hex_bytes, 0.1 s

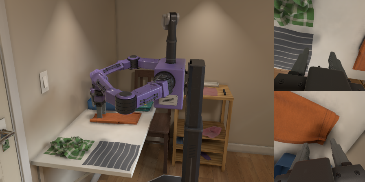R -280 636 1672, 0 100 0, -91 0 -41, 54. L -209 583 1364, 0 100 0, 21 0 98, 51. Base. Camera 1526, 0 31 95, 100 0 0

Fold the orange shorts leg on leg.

7F07FD81C80280273D6BB800800800800800800752800800800
